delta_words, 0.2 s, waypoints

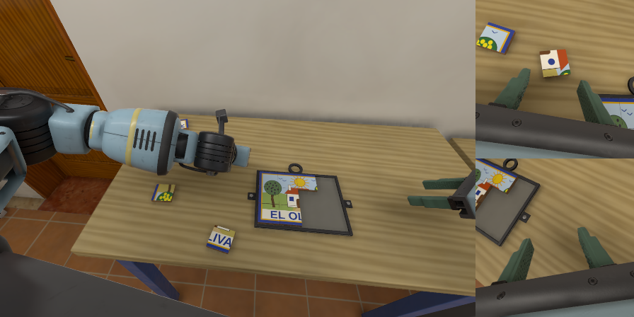R 421 412 279, -39 76 52, 81 1 59, 64. L -13 447 436, 16 72 68, 97 2 -25, 68. Base. Head 14 47. Camera 519, 0 73 68, 100 0 0

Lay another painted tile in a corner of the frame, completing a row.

R down 1 tipaway 0 L left 38 down 1 away 41 tipaway 2 cw 2 tipright 1 B500500500
